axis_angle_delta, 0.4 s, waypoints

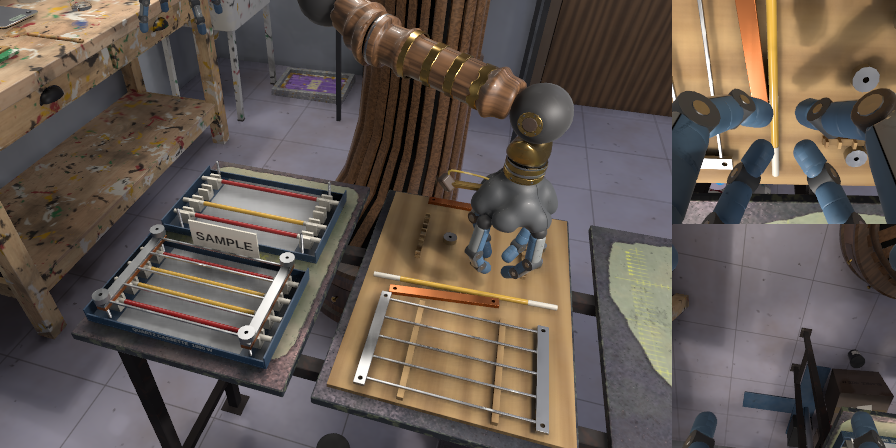R 462 -353 237, 0 0 -100, 0 100 0, 195, tips 0 -110 179, 109 0 179, 0 109 179, -109 0 179. L 428 702 95, 0 -2 -100, -16 -99 2, 32, tips 0 26 179, 25 0 179, 0 -26 179, -26 0 179. Camera 1049 1027 730, -48 -59 -65, -77 63 -1

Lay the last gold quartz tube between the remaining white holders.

right position: 0.0 0.0 0.0; rotation: -0.84 0.33 -0.43 0.1
left position: -2.6 5.5 -1.6; rotation: 0.98 0.21 0.00 0.7; gripper: 3.2; thumb: 0.0 0.0 0.0; index: 0.1 0.0 0.1; middle: 0.0 0.0 0.0; ring: 0.0 0.0 0.0
